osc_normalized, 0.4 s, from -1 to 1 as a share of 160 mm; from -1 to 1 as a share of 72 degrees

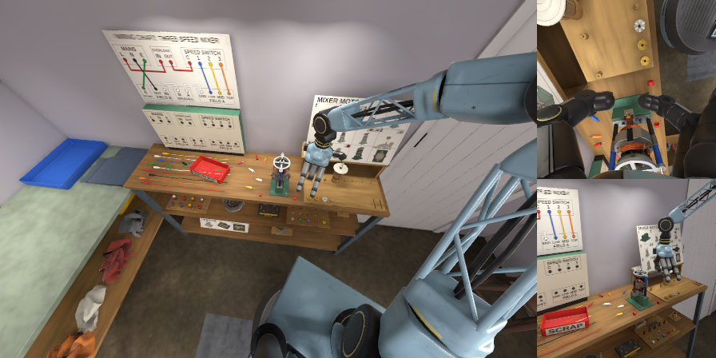R 552 336 153, -1 0 -100, -99 -14 1, 31, tips 0 -28 158, 30 124 157, 0 26 160, -30 120 161. Camera 14 242 806, 50 31 -81, 53 -85 0

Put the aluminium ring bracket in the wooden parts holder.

[-0.042, 0.280, 0.415, -0.001, -0.004, -0.132, 0.60, 0.000, 0.000, 0.000, 0.000, 0.000, 0.000, 0.000, 0.000, 0.000, 0.000, 0.005, -0.006]
